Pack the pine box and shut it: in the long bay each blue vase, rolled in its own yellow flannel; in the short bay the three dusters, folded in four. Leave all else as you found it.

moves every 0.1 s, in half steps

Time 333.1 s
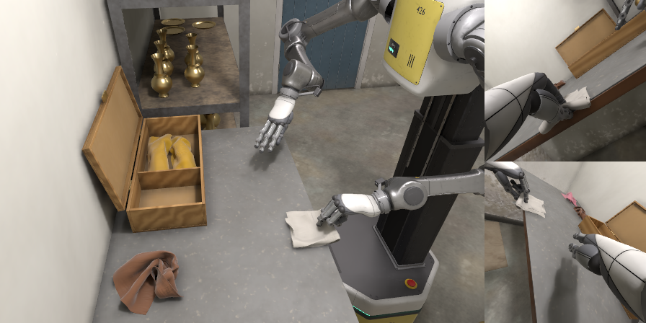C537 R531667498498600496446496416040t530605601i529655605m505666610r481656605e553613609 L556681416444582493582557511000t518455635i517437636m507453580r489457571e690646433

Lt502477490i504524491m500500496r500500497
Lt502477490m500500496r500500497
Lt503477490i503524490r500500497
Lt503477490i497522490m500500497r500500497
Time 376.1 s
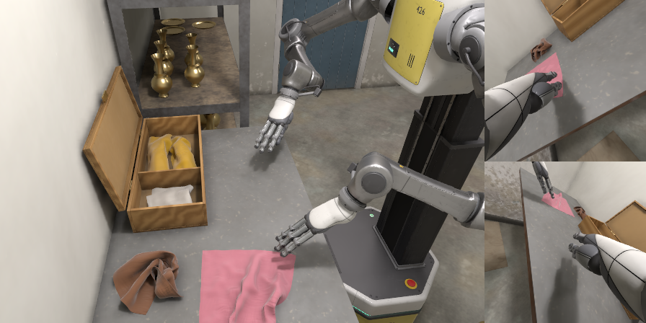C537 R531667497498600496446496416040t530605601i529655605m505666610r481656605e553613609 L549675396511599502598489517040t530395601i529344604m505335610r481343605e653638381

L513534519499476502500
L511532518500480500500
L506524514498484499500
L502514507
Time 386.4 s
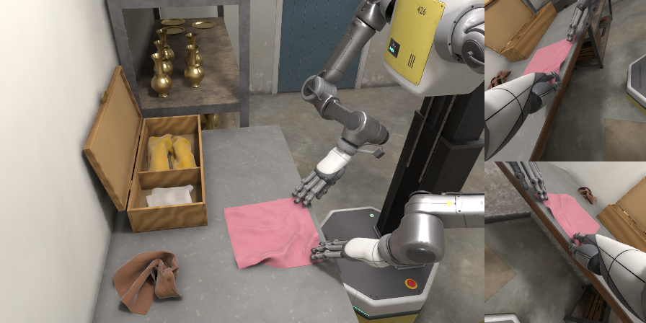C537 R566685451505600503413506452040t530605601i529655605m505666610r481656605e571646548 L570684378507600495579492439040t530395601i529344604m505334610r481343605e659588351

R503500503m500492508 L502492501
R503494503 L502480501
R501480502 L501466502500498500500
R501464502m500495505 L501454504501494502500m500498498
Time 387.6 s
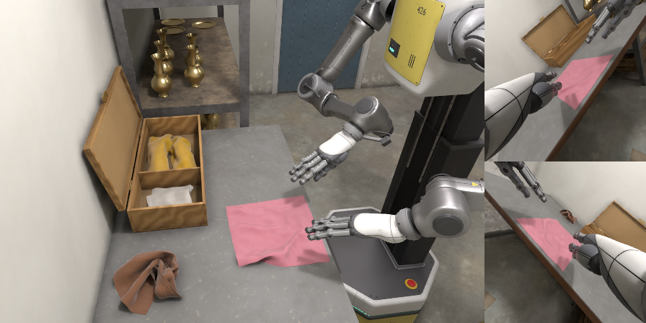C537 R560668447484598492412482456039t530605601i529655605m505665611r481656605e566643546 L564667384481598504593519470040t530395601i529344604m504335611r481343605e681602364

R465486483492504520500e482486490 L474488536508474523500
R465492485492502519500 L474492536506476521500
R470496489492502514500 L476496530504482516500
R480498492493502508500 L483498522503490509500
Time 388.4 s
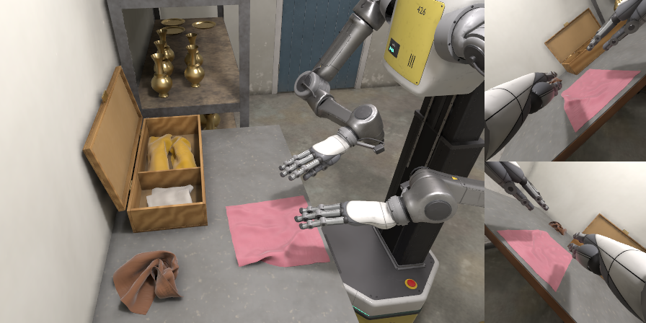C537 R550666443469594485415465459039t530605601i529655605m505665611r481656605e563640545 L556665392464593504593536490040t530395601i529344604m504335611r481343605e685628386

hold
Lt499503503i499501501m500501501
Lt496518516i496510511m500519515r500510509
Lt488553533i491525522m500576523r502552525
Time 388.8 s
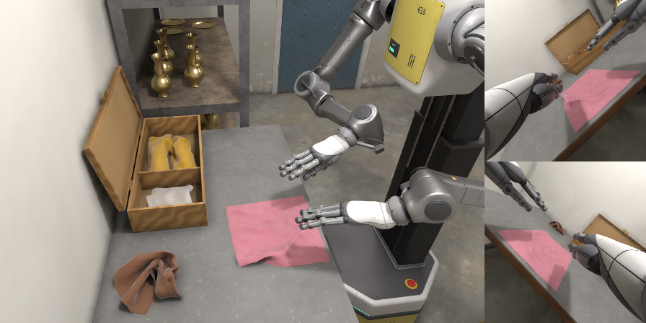C537 R550666443469594485415465460039t530605601i529655605m505665611r481656605e563640545 L556665392464593504593536489040t528404610i526350611m504346620r481349611e685628386

Lt483588533i490535525m501610489r506598505
Lt484591518i492528517m502593457r508598463
Li496517508m501545451r506561443
Li498509504m501509476
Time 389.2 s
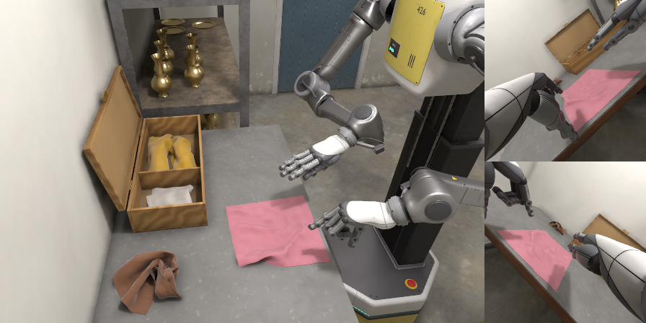C537 R550666443469594485415465460039t530605601i529655605m505665611r481656605e563640545 L556665392464593504593536489064t510498636i517385633m506452587r489456580e685628386

Lt498515496m501502492
Lt499509497m501500495r500500496
Rt499497503i499498502m499499501 Lt499507498
Rt494478520i495489511m499477517r500491509
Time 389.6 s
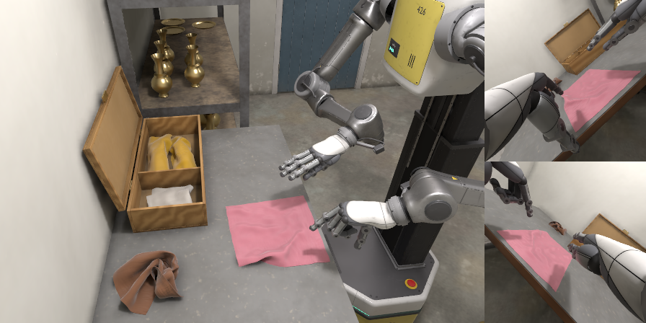C537 R550666443469594485415465460040t530603602i529654606m505664611r481656605e563640545 L556665392464593504593536489073t509510633i517388634m507453581r489457572e685628386

Rt487442535i491480519m499426523r502449525
Rt482406531i489464525m501392490r506402506
Rt484407514i492472518m502411457r508402463
Ri496478511m503454448r506438445
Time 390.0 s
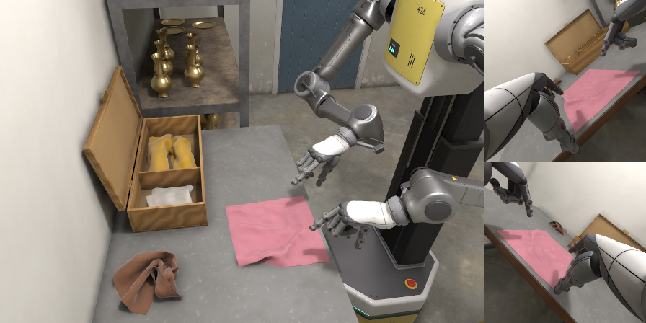C537 R550666443469594485415465460061t511508637i517620631m506552598r488550599e563640545 L556665392464593504593536489074t509510633i517388634m507453581r489457572e685628386

Ri499490504
Rt499489497
Rm500499497r500500494
Rm500500499
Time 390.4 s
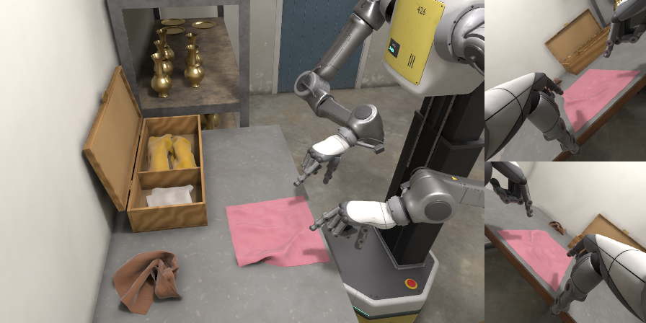C537 R550666443469594485415465460073t509490633i517611635m507547581r489543574e563640545 L556665392464593504593536489074t509510633i517388634m507453581r489457572e685628386

hold
hold
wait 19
R501502502499500504500t501505501i500497501 L501502502499498502500t501495501i500507501
R501508502498500508500t501509501i499494501 L503506505500496506500t501491501i499511501
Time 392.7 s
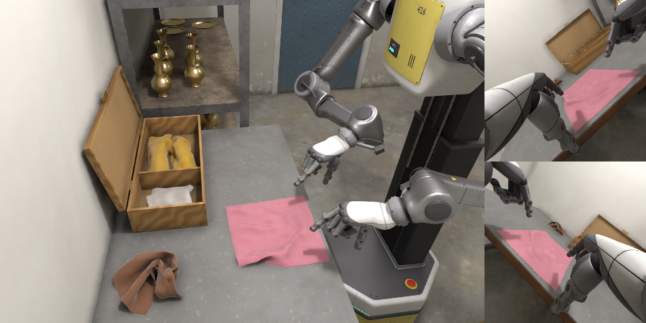C537 R550666443467593485416464460070t509492633i517610635m507547580r489543572e563640545 L556666392463593504592537490069t509508633i517392635m507453581r489457572e685628387

R501514502495500511500t502511501i500491501 L504514507500494513500t502489501i500513501
R499520502491500516500t502511500i500490500 L503520509501492519500t502489500i500511500
R499528502489500522500t502510500i500490499e504504507 L503528511501490523500t502490500i500506500
R501534504489500522500t500502500i500499500e505504506 L505532510501488525500t501496500i500504500
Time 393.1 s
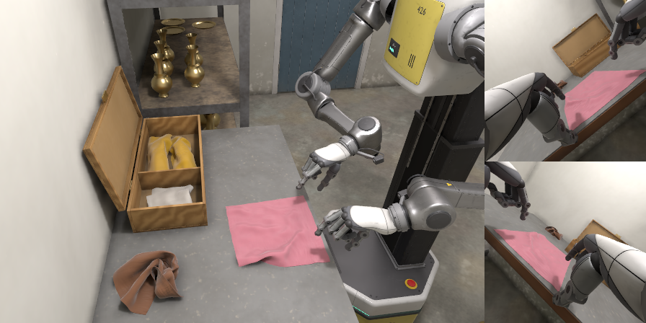C537 R549671443455587479422450462050t511506634i516596635m507547580r489543572e564642546 L556670394450587502586550496050t511494634i516405635m507453581r489457572e689635399

R501534502493500517500t500510500i500491500m500500498r500500498 L505532506501492519500t501496500i500502500
R503532503495500509500t500502500i500498500m500500499r500500499 L503532503501496511500t500496500i500506500m500500499r500500499
R504532501t500503500i500497500 L502532501t500499500i500501500r500500499
R501532502t500511499i500489499m500500498r500500498 L502532501t500499500r500500499
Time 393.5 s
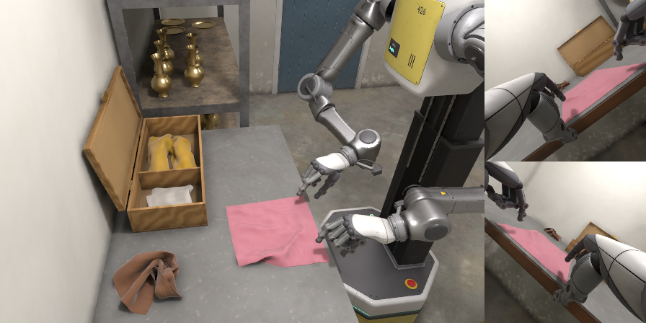C537 R549679443450583476425445464045t512509634i516594636m507547579r489543570e566643547 L556677394444583501583556499045t512491634i516408635m507453580r489457571e690638407

R501530502t500499500i500500499m500500501r500500501 L501530502t500501500r500500501
R503530503i500502500e505502497 L503530503r500500501
R503528503 L503528503
R501524502 L501524502
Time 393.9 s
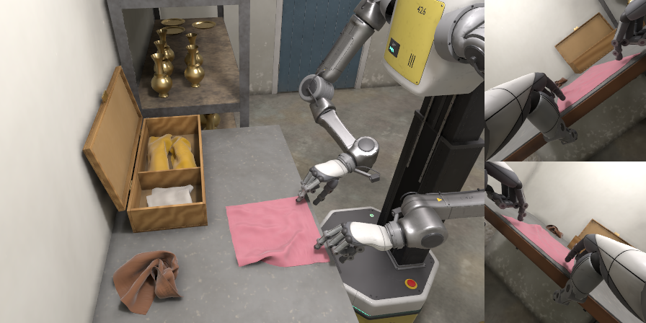C537 R549685443450583476425445464045t512509634i516594636m507547580r489543571e568644547 L556684394444583501583556499046t512492634i516407635m507453580r489457572e689639408

R501516502 L501516502
R501508502 L501508502
hold
hold
Ri500498500 L500498500
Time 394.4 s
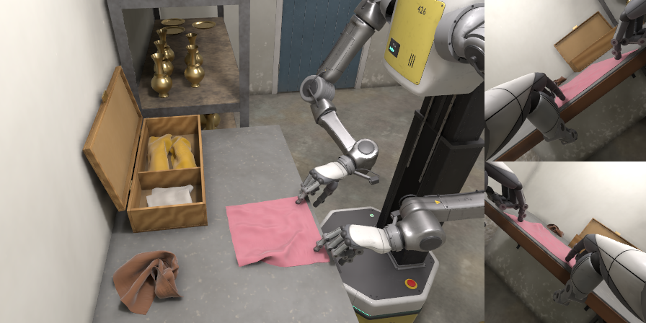C537 R550687443450583476425445464046t512509634i516596635m507547580r489543571e569645547 L556686394444583501583556499046t512492634i516407635m507453580r489457572e688639408

Ri500497500
hold
R500502500i500496500 L501500502
L501502502
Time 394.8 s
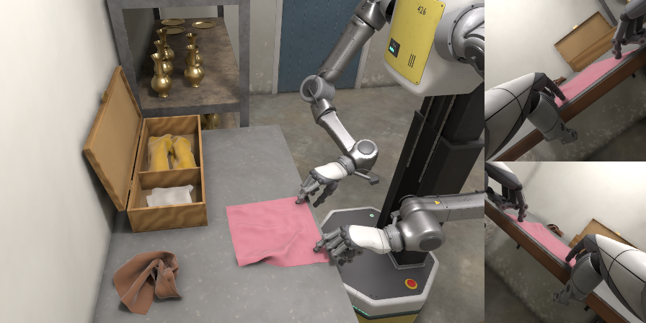C537 R549687443450583476425444464047t512508634i516595635m507547580r489543571e569645547 L556687394444583501583556499046t512492634i516406635m507453580r489457572e688639408

R501502502 L501502502
Ri501496500 L502502501
hold
Ri501495501
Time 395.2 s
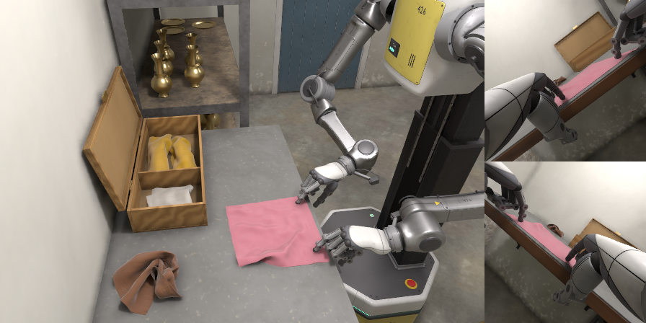C537 R550687443450583476425444464047t512508634i516596635m507547580r489543571e569645547 L556687394444583501583556499047t512492634i516405635m507453580r489457572e688639408

R504500501i501494501 L504502501
R508500502 L508502502
R516502503i501493501 L516500503i500503501
R522500504i501493500 L522500504
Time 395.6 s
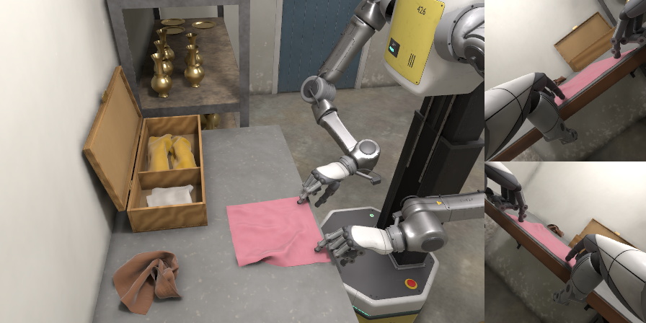C537 R552687443450583476425444464047t512508634i516596636m507547580r489543571e570645547 L558687394444583501583556499048t512492634i516403635m507453580r489457572e689639408

R525500506i501492500 L524500505i500505501
R525502506i501492500 L524500505i500506500
R525502506i500493500 L522500504i500507500
R524502505 L522502503
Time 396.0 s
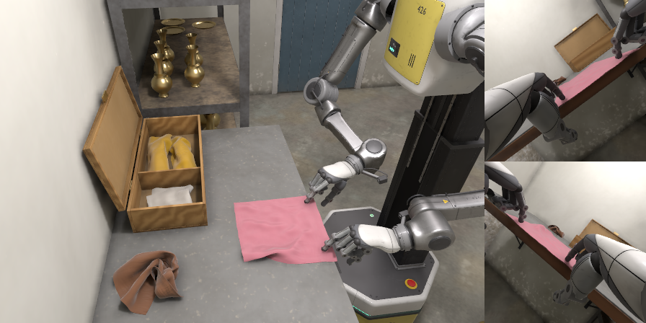C537 R556687444450583476425444464046t512508634i517594635m507547580r489543571e572647547 L562687395444583501583556499047t512492634i516405635m507453580r489457572e693636409

R518502503i500493500 L518502501i501506500
R512502502 L512502502
R508502502 L508502502
Ri501493501 Li501506500
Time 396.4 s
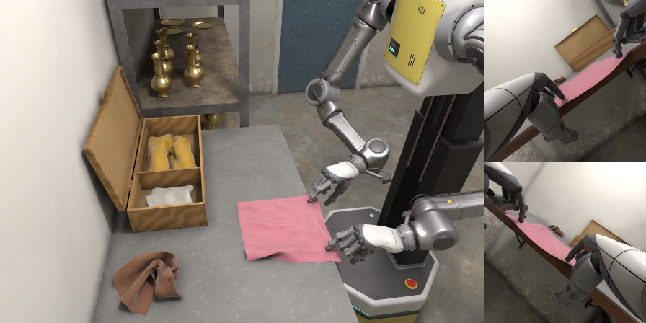C537 R559687444450583476425444464046t512508634i516594635m507547580r489543571e574648547 L565687395443582501582557499047t512492634i516405635m507453580r489457572e695635409

hold
Li501507500
L502502501
R497500503 L498498499i500506501
R491494502 L494494500i500506501
R482492499 L483492501
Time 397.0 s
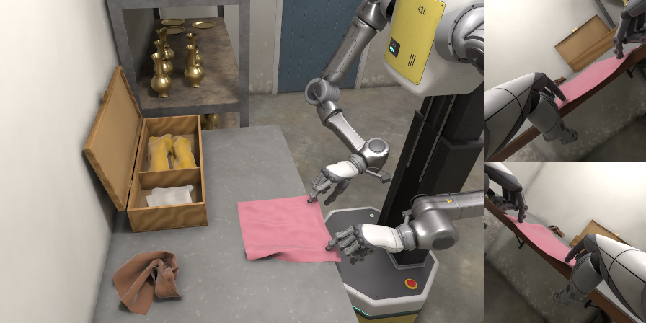C537 R558686444450583476425444464044t512508634i517591636m507547580r489543571e573647547 L564686395444583501583556499045t512492634i516409636m507453580r489457572e695635409

R474490496 L475490501
R469494491i500499500 L468492503i500501500
R469496484i500502500e484488485 L467496507i500497500
R473498479i499505500e485488479 L466498509i500495500
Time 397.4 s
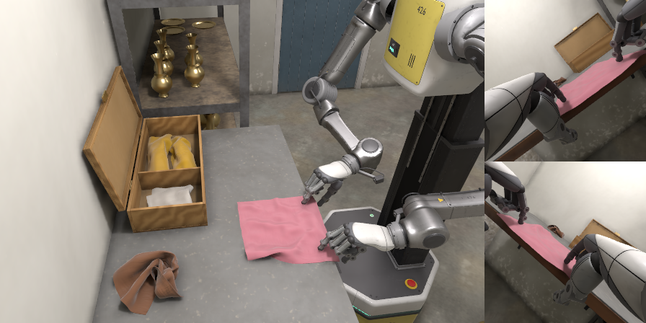C537 R552685441450584476425445464043t512508634i517587636m507547580r489543571e570646546 L557685395444583501583556499044t512492634i516411636m507453580r489457572e690639409

R473498477i499506500e490490478 L469498507
R481498480 L473498506
R489498486i500502499 L484498506i500499499
R495498494 L494498505
